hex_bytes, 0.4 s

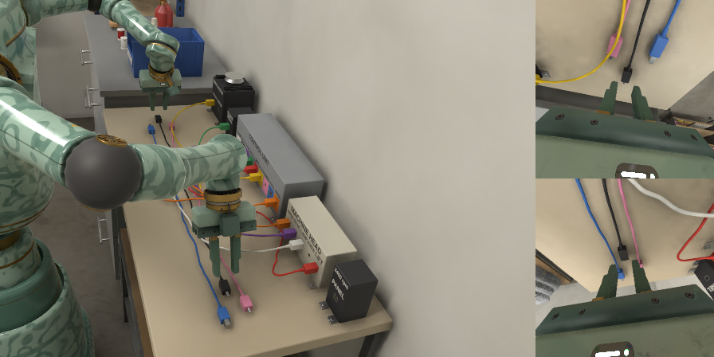R 1 650 678, 13 93 -35, 93 0 36, 26. L -247 650 1336, -11 95 30, -93 1 -36, 26. Base. Camera 705, 7 54 84, 99 -12 0

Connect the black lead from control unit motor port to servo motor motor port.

83B805872828809818C3D842804877800800800C3E800800800
